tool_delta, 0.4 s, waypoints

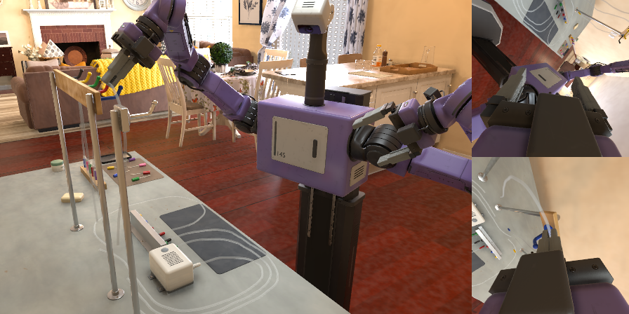R -273 138 853, -58 71 -39, -59 -70 -40, 5. L 303 271 827, -63 54 56, -59 -80 11, 94. Base. Camera 674, 0 35 94, 100 0 0

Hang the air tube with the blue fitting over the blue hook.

R515484524500500500512 L500500500500500500500 B500500500
